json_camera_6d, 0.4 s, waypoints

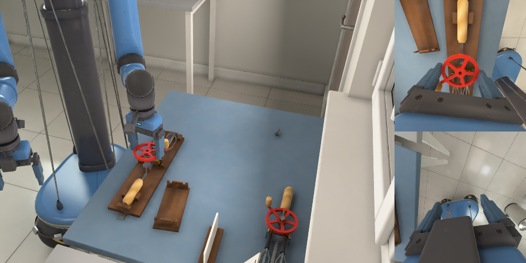R -482 136 1082, 0 79 61, -98 12 -15, 94. L -150 53 1186, 1 82 58, -88 -27 40, 83. Camera 1631, 0 -79 -61
{"right": {"position": [-0.482, 0.136, 1.082], "rotation": [0.192, 0.604, -0.774, -0.981, 0.117, -0.152], "gripper": 0.094}, "left": {"position": [-0.150, 0.053, 1.186], "rotation": [-0.478, 0.514, -0.713, -0.878, -0.266, 0.397], "gripper": 0.083}}

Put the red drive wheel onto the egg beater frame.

{"right": {"position": [-0.481, 0.136, 1.082], "rotation": [0.191, 0.604, -0.774, -0.982, 0.117, -0.151], "gripper": 0.094}, "left": {"position": [-0.155, 0.068, 1.188], "rotation": [-0.500, 0.534, -0.682, -0.866, -0.304, 0.397], "gripper": 0.073}}
